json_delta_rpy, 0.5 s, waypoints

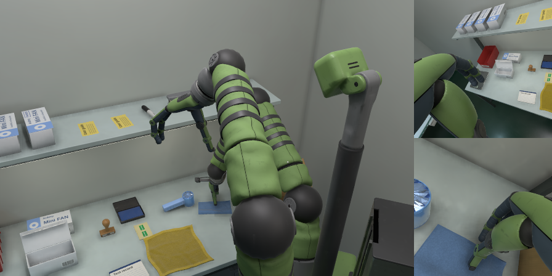R 464 -599 23, -11 3 -99, 37 -93 -7, 15, tips 16 19 147, 15 64 144, 6 34 81. L 361 -13 708, 0 0 -100, -100 0 0, 118, tips 15 27 141, 23 -110 144, 6 -110 144. Camera 14 813 1283, 28 -80 -53, -94 -34 1

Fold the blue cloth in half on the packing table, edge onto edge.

{"right": {"position": {"x": -0.1, "y": 0.0, "z": -11.1}, "grip": 0.12, "thumb": {"thumb_x": -1.2, "thumb_y": -1.9, "thumb_z": -0.6}, "index": {"index_x": -0.1, "index_y": 1.1, "index_z": 0.0}, "middle": {"middle_x": 0.1, "middle_y": 0.3, "middle_z": 1.1}}, "left": {"position": {"x": 0.2, "y": 0.4, "z": -0.1}, "rotation": {"roll": -0.1, "pitch": -0.1, "yaw": 0.0}}}
